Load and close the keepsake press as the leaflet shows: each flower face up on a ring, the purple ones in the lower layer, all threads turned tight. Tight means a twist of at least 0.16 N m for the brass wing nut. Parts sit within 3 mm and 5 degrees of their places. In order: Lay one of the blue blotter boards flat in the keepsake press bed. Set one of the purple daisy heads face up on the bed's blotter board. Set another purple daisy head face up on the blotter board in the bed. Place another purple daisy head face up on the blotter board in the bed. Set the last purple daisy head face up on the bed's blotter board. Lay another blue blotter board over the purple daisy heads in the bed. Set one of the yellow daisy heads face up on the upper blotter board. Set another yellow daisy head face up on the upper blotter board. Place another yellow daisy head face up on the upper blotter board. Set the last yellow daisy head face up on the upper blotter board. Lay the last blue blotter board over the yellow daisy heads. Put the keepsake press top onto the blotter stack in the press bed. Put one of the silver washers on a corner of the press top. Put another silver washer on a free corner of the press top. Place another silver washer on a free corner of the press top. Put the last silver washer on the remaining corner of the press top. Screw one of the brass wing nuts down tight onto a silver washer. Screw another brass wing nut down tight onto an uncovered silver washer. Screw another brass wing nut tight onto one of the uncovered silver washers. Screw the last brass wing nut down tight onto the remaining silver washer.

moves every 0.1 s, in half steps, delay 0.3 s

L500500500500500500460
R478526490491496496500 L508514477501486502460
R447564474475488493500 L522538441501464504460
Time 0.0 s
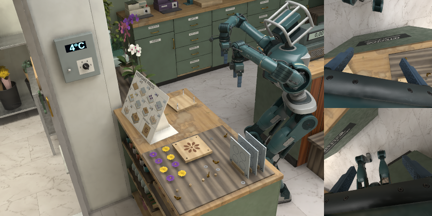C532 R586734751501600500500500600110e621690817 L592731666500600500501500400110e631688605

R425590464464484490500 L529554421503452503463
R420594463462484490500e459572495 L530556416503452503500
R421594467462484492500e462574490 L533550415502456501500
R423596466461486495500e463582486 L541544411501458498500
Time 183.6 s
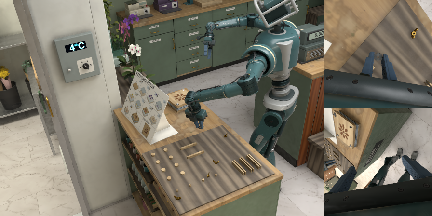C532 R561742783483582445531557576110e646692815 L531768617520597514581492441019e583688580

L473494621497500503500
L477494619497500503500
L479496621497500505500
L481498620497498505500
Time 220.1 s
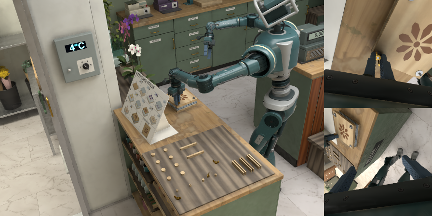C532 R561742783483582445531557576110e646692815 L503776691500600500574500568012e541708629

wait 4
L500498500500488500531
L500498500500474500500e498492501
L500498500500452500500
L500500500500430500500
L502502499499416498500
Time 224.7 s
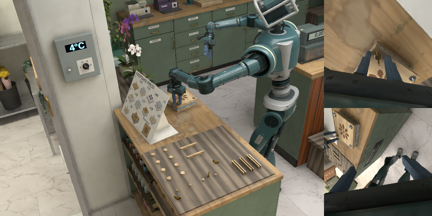C532 R561742783483582445531557576110e646692815 L503776691500600500419500559033e541710628

hold
hold
hold
L500502500
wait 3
L501466498500500500503
L502438485500496500500
L510448443498482499500
L518472399494466495500
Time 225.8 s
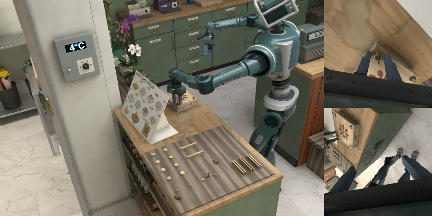C532 R561742783483582445531557576110e646692815 L503776691500600500419500559033e541710628

L523486379494460495500
L527490373494456495500
L530494376496456495500
L532500376496456495500
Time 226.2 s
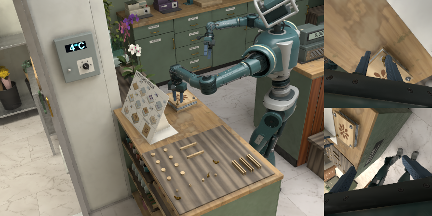C532 R561742783483582445531557576110e646692815 L505765679501600498412502547036e545705618

L533504380497454497500
L535508379495454497500
L539510378496454499500
L540512382498452499500e576466446
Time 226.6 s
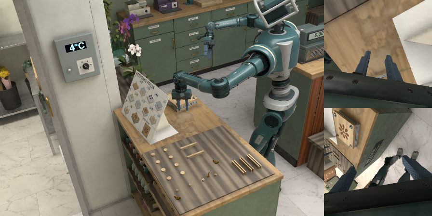C532 R561742783483582445531557576110e646692815 L512764651505600496401505515036e558699598

L542516381498452499500e575468457
L543518383498450501500
L545520383498450501500
L545520385499450502500
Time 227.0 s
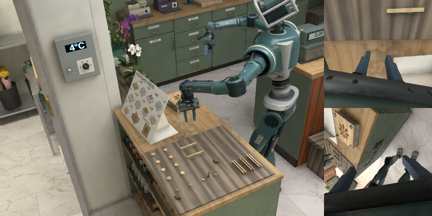C532 R561742783483582445531557576110e646692815 L521766624507600496403506478036e575691584

L547522384499450502500
L547522384499450504500e559482487
L548520386500450506500e557488489
L546520388500450506500e550496492
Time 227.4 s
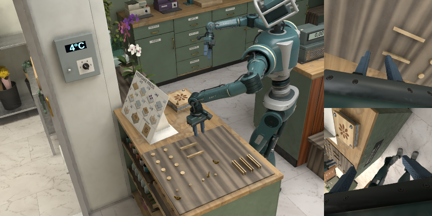C532 R561742783483582445531557576110e646692815 L531770598507600498418504443036e591683578

L542526400500456506500
L533530420500464506500
L520518455499480504500
L506506486499494502500
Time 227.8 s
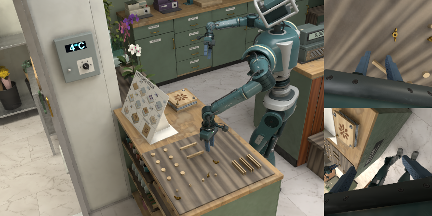C532 R562742783483582445531557576110e646692815 L542775573503600500446502416036e603680575

L500500500
hold
hold
hold
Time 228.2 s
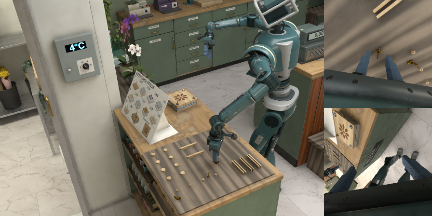C532 R561742783483582445531557576110e646692815 L547779562500600501462500408036e606681575

L498522499500494500492
L498542499500490500500
L498540499
L498530499
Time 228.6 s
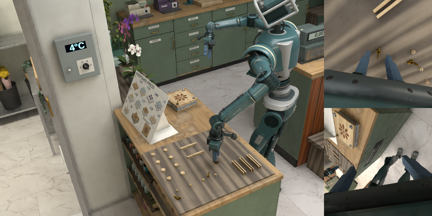C532 R561742783483582445531557576110e646692815 L547780562500600500462500407036e606681575

L500516500
L500504500
hold
L500502500499500498472
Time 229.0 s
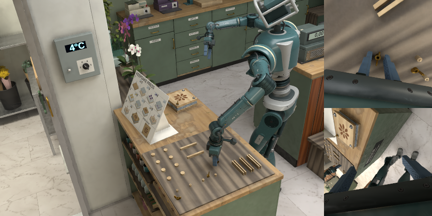C532 R561742783483582445531557576110e646692815 L546788562500600500466500406028e602685575

hold
hold
hold
hold
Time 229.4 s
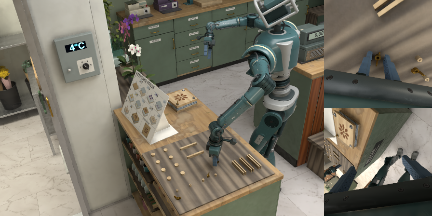C532 R561742783483582445531557576110e646692815 L546788562500600500466500406024e602685575

hold
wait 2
L498474507
L495448518502498499500
L482452553505490496500
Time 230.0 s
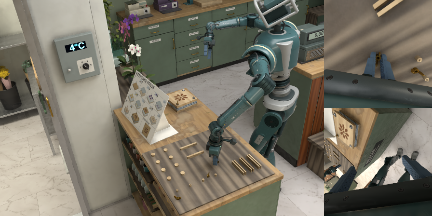C532 R561742783483582445531557576110e646692815 L546788562500600500466500406013e601685575

L467470593510486491500
L460480614511484488500
L461482616509482489500
L463480615507482490500e459514508
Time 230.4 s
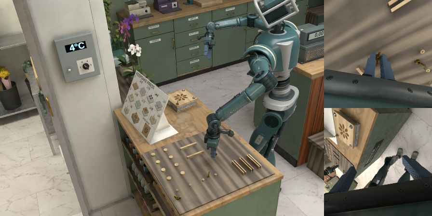C532 R562742783483582445531557576110e646692815 L543779570502600502470503405013e603681575

L467480616507482490500e457522509
L465480616505480490500
L467480616504480491500
L470480617504480491500
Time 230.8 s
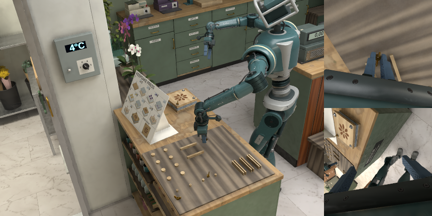C532 R561742783483582445531557576110e646692815 L535775596509599509484511402013e594682577

L472480617502478491500
L472480619500476492500
L474482618500476494500
L476484617498476494500
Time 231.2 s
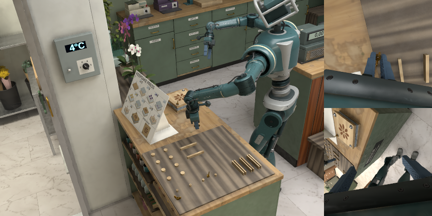C532 R561742783483582445531557576110e646692815 L527770622515598513500513401013e582687581

L479484619496474493500
L481486618494474495500
L481488620495472497500
L483490620493470498500
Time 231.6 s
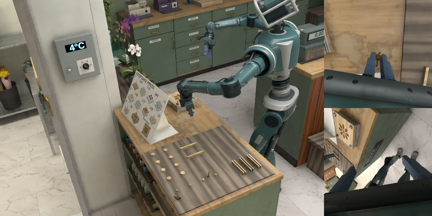C532 R561742783483582445531557576110e646692815 L522766648517597515520511403013e567694589

L485492619491470498500e439518584
L487494619492470500500
L487496620490468503500
L491502617488466503500
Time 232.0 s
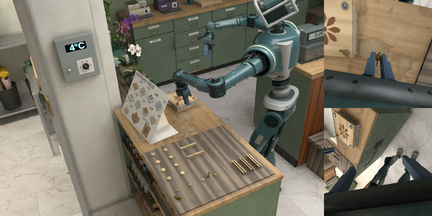C532 R561742783483582445531557576110e646692815 L517764675516598513541506409013e552702604

L493506619489464505500
L493512619490462509500
L495516616489462512500
L498520615487462512500
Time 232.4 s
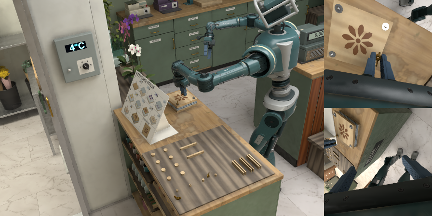C532 R561742783483582445531557576110e646692815 L515764701512599509562499422013e541705626

L500522606489462514500
L498514565495476510500e507498573
L497506520
hold
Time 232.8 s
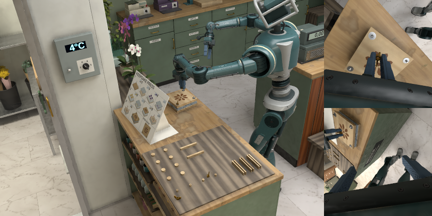C532 R561742783483582445531557576110e646692815 L514768727503600502582498443013e537708653

L501502498500500500500
hold
hold
L501506504
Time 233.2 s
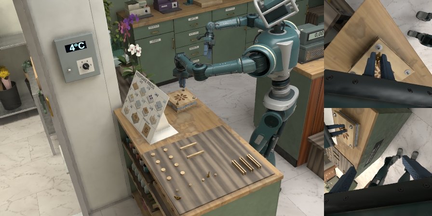C532 R561742783483582445531557576110e646692815 L513769732500600500586500449013e538708663

L503514510
L505520511
L505518509
L502510506
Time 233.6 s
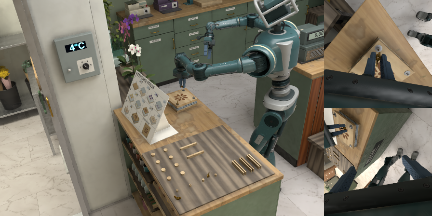C532 R561742783483582445531557576110e646692815 L514770733500600500586500449013e539708663

hold
hold
hold
L502502501
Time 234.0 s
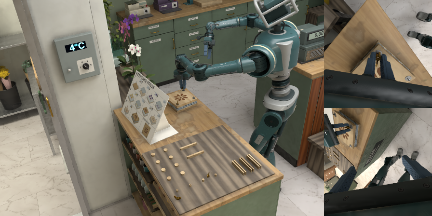C532 R561742783483582445531557576110e646692815 L514773735500600500586500449013e539709665

L502506501
L502508501
L500508500
L500506500
L500500500
hold
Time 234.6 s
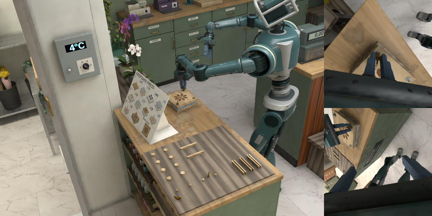C532 R561742783483582445531557576110e646692815 L515774735500600500586500449013e539710666

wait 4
L500500500500502500500
L499500498500528500500
L499502498500564500500
L500504500500584500500
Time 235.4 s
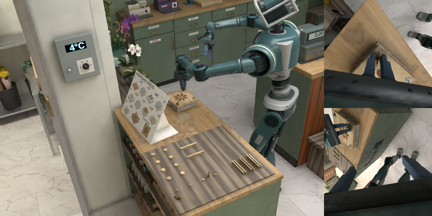C532 R561742783483582445531557576110e646692815 L515775735500600500586500449013e539710666

L501504502500590500500
L501504502500592500500
L501504502500590500500
L502502501500592500500
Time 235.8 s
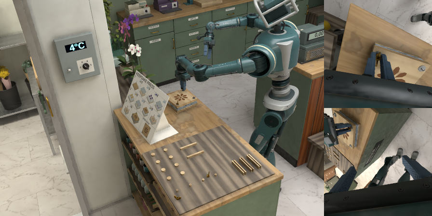C532 R561742783483582445531557576110e646692815 L515775735500600500551500414013e539710665

L502500501501592502500
L501500502501590502500
L501500502500590500500
L501502502500590500500
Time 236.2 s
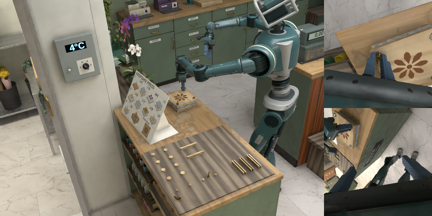C532 R561742783483582445531557576110e646692815 L515776735500600500484500401013e540711666

L501504502500590500500
L501504502500592500500
L501504502501592502500
L501502502501590502500
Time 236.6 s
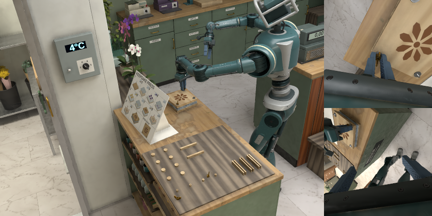C532 R561742783483582445531557576110e646692815 L515776735500600500425500434013e540711665

L501502502498590501500
L501504502498590501500
L501502502500592500500
L501502502500592500500
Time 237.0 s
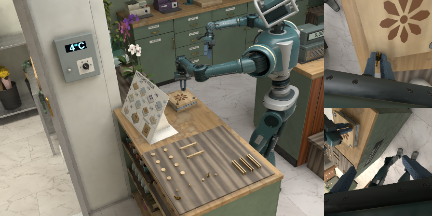C532 R561742783483582445531557576110e646692815 L515776735500600501400500499013e539711665

L501502502501590502500
L501502502501590502500
L501504502500592500500
L501502502500592500500
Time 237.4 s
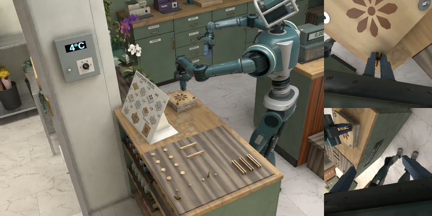C532 R561742783483582445531557576110e646692815 L515776735500600500423500563013e540710666

L501502502500590500500
L501504502500590500500
L501502502500592500500
L501502502500592500500
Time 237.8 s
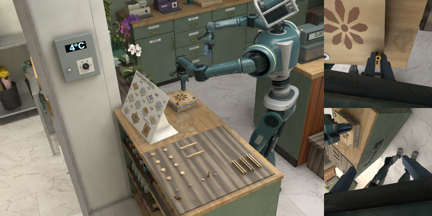C532 R561742783483582445531557576110e646692815 L515776735500600500481500598013e539710666

L501504502500592500500
L501504502500590500500
L501502502500588500500
L501502502500560500500
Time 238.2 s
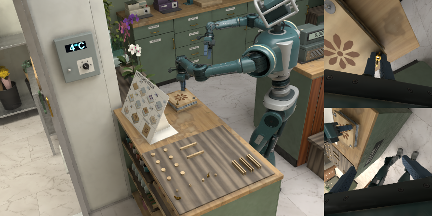C532 R561742783483582445531557576110e646692815 L515776735500600500549500587013e539710666

L501502502500524500500
hold
hold
L500500500500500500500
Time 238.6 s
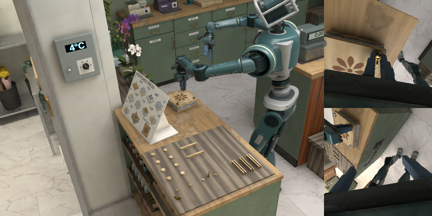C532 R561742783483582445531557576110e646692815 L515776735500600500586500551013e539710666

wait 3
L500500500500498500530
L501502502500488500500
L501502502500474500500
L500502500500450500500
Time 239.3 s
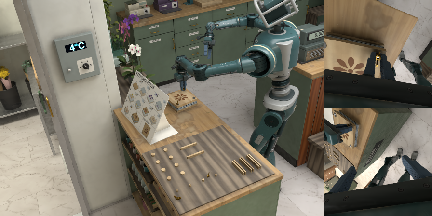C532 R561742783483582445531557576110e646692815 L515776735500600500587500550013e539710666

L500500500500428500500
L500500500500412500500
L500500500501400502500
L499500498501392502500e499502498
